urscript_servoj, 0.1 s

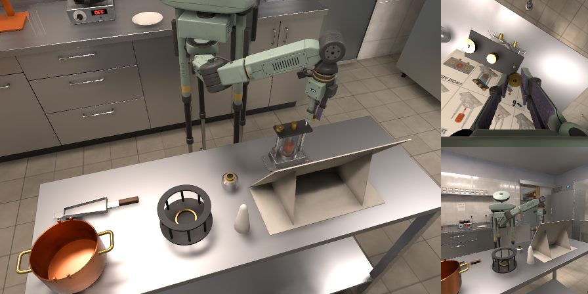R joints -19 111 -73 69 -75 113 -142, 537 471 218, 0 0 -100, -84 55 0, 24. Torso joints 617. Base. Camera 1381 363 886, -68 -17 -72, -24 97 0
servoj([-0.3325, 1.9443, -1.2709, 1.2086, -1.3082, 1.9651, -2.4817])
rq_move(204)
set_torso([0.617])
set_base([0.000, 0.000, 0.0000])

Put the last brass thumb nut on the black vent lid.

servoj([-0.3300, 1.9380, -1.2746, 1.2181, -1.3104, 1.9597, -2.4752])
rq_move(221)
set_base([0.000, 0.000, -0.0001])
